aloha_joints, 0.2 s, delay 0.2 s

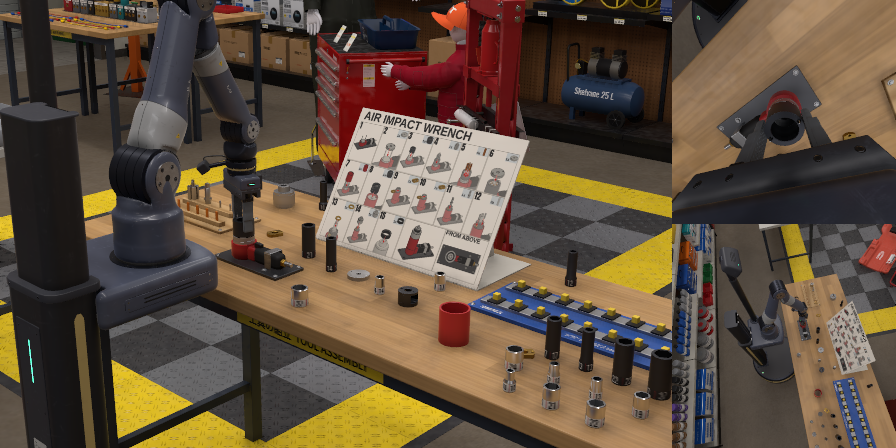R joints -10 29 119 0 32 -151, 356 52 89, 0 0 -100, 33 94 0, 50. Torso joints 575. Base. Camera -1069 -1582 833, 69 65 -33, 69 -73 0
[-0.173, 0.501, 2.083, -0.001, 0.559, -2.627, 0.45, 0.575, 0.000, 0.000, 0.000]

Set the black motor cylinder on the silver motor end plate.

[-0.174, 0.507, 2.077, -0.002, 0.559, -2.625, 0.57, 0.575, 0.000, 0.000, 0.000]
